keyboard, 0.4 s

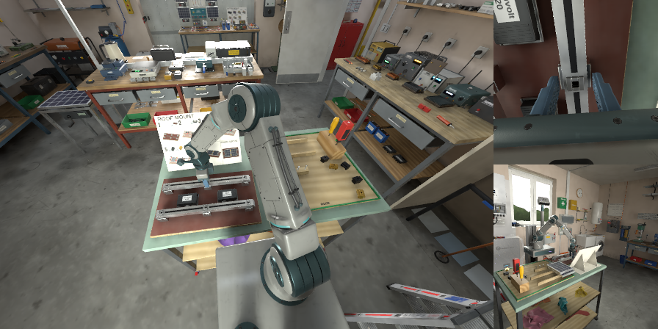R -197 671 469, 0 100 0, -13 0 99, 43. Base. Camera 738, 0 76 65, 100 0 0

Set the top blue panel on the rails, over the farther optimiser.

> r28
